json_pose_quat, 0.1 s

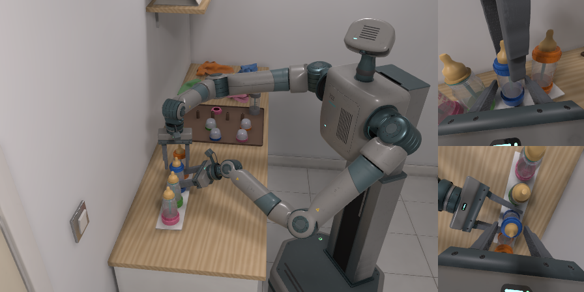R 709 -214 129, 0 0 -100, 95 -31 1, 72. L 715 -215 58, 71 -56 -43, -61 -79 0, 76. Base. Camera 1009 1047 1111, -29 -77 -57, -94 35 1
{"right": {"position": [0.709, -0.214, 0.129], "rotation": [0.003, 0.808, 0.589, 0.000], "gripper": 0.072}, "left": {"position": [0.715, -0.215, 0.058], "rotation": [0.176, 0.799, -0.273, 0.506], "gripper": 0.076}, "base": [0.000, 0.000, 0.000]}

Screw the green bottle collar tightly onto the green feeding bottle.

{"right": {"position": [0.710, -0.213, 0.132], "rotation": [0.003, 0.808, 0.590, 0.000]}, "left": {"position": [0.714, -0.215, 0.059], "rotation": [0.176, 0.799, -0.273, 0.507]}}
